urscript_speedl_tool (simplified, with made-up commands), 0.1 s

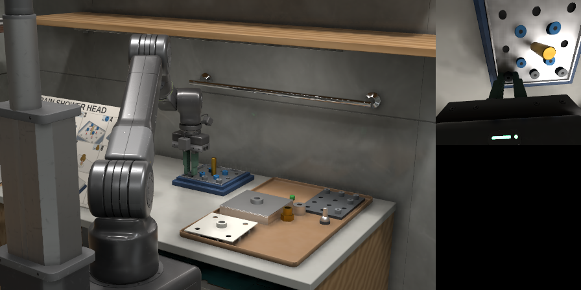R -79 633 1943, 0 100 0, 85 0 -53, 16. Base. Camera 677, 0 27 96, 100 -1 0

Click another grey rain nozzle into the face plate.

speedl(in_tool([0.004, -0.001, 0.003, 0.00, 0.00, 0.00]), a=5)
rq_move(255)
set_base([0.000, 0.000, 0.00])
